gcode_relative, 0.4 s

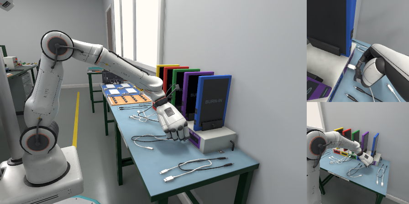R 638 -173 32, 38 3 -92, -13 -99 -8, 0, tips 22 55 155, 27 73 158, 9 64 89, -14 61 79, -31 60 72. Base. Camera 150 -748 452, 47 83 -30, 88 -48 2

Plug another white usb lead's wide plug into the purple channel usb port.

G91 G1 X5.6 Y0.1 Z0.8 A0.0 B0.0 C0.0 S0.3
